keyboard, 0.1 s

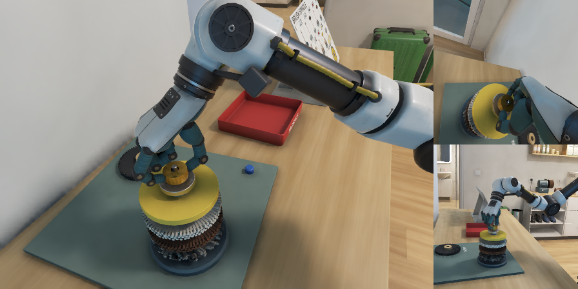R -83 298 301, 0 100 1, -87 1 -48, 20, tips 17 22 107, 17 70 108, 7 45 63, -10 42 56, -22 42 51. Base. Camera 1250, -4 62 78, 100 6 0

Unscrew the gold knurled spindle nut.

> q10 x15
